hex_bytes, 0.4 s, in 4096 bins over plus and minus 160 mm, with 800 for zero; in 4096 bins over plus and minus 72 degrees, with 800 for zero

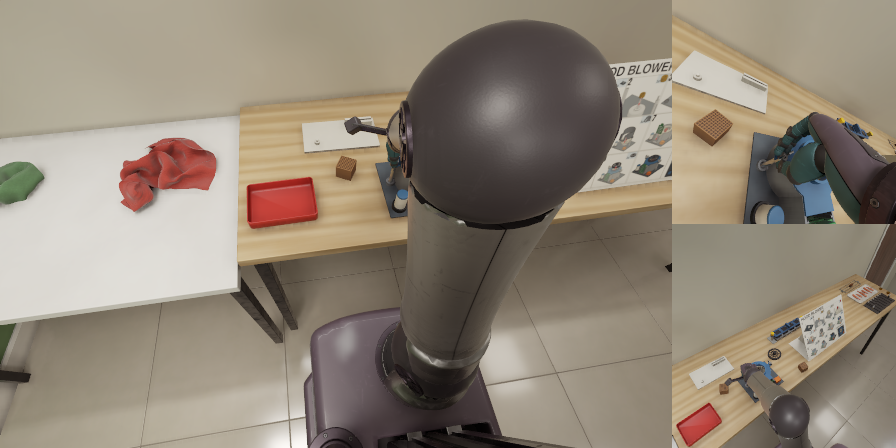R 138 545 512, 1 100 5, 24 -5 97, 5, tips 10 35 124, 22 50 123, 7 61 126, -10 43 56, -22 42 51. Base. Camera 645, 0 85 52, 100 0 0

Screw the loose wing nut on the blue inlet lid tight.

8058278027F47D4AFFFFF82382A7E98017EE7F57FA7D67F0800800800800800800800800800
